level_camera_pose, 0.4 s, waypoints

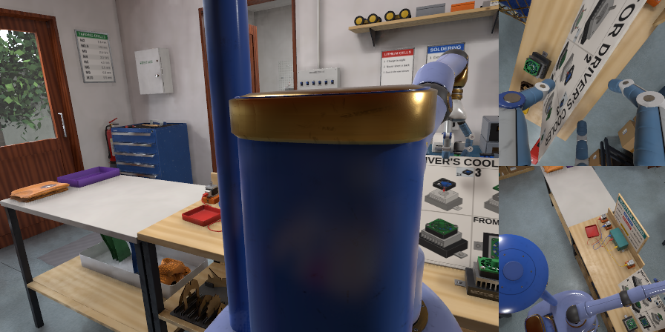R 545 214 884, -8 99 -15, 49 17 85, 90, tips 0 -53 147, 46 26 146, -46 26 146. Base. Camera 485, -1 24 97, 100 6 0
R636553471492599485549517585090t500500500i500500500m500500500 B500500500

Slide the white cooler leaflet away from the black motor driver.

R634561470493599486550516585090t500499500
